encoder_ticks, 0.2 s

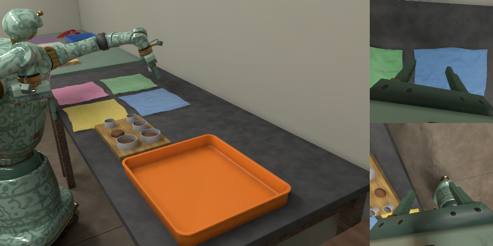R joints 153 74 -106 123 -116 132 -126, 432 -340 163, 0 0 -100, -80 -61 0, 86. L joints 121 54 -89 90 -139 111 -154, 658 371 109, 30 18 -94, 46 -89 -3, 74. Torso joints 125. Base. Camera 1096 -1289 606, -16 90 -41, 99 16 -4
3785,2892,845,3448,733,3553,619,86,3421,2662,1035,3067,467,3310,291,74,125,0,0,2048

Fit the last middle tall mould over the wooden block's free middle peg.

3791,2891,846,3446,733,3559,615,86,3415,2710,1049,3051,440,3316,277,74,122,0,0,2048
